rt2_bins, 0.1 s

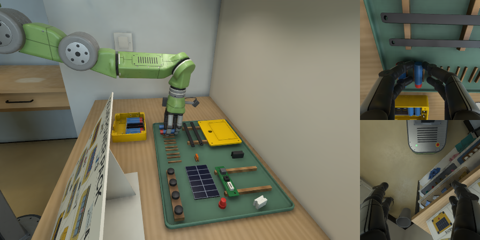R 378 -91 962, 0 0 -100, 0 100 0, 126, tips 18 -74 147, 18 74 147, -18 74 147, -18 -74 147. L 450 595 824, -8 -8 -99, 68 -73 0, 13, tips 18 10 148, 18 -19 149, -18 -22 147, -18 23 147. Base. Camera 815 51 1237, -45 75 -49, 84 54 5

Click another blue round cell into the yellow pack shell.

0 128 128 128 128 128 128 0 128 128 128 128 128 128 128 128 128 128 128 128 128 129 129 137 119 128 255 128 128 128 128 128 128 128 130 128 128 126 128 128 128 128
